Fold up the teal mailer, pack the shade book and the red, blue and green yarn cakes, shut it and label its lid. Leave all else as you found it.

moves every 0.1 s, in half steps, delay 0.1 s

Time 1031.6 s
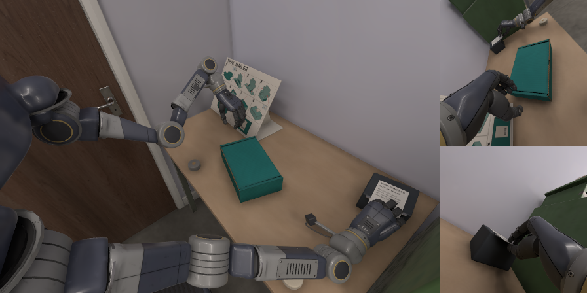C542 R599643329575549545542413525001t515540624i521556626m504557625r487554621l473552610e479617292 L496624424497600496423500564040t515481624i521426625m504426625r487424622l473423609e441605389

Ri499493497e503502488
Re502506480
hold
Re502506482
hold
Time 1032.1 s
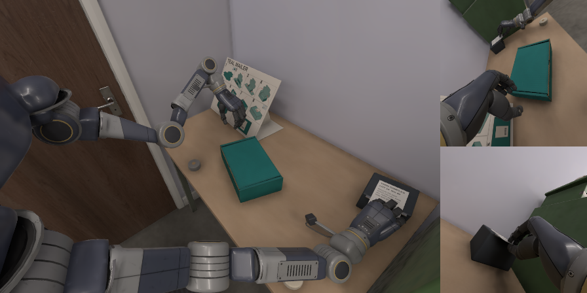C542 R599642329575549545542413525000t515540624i521555626m504556625r487554621l473552610e479618288 L496624424497600496423500564040t515481624i521426625m504426625r487424622l473423609e441605389

R496498496e502506480 L505500492502502500500
R494482495 L527506469504512502500
R493464493 L550512443506522505500
R489450493 L557514434507524507500
R487440493i500496499 L551512439506522505500
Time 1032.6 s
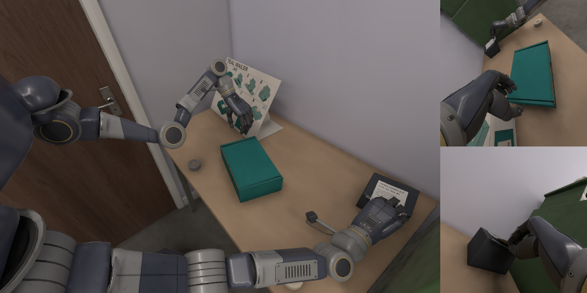C542 R599638328574550544543413526000t515541623i521553625m504556624r488554621l473552610e477621285 L504626416493600499431496572040t515481624i521426625m504426625r487425622l473423609e443603387

R485436490 L530508465504514502500
R481432490i500497499
R474432497m500499500e488516465 L498498500
R463440506500502500500
R439458524502508496500
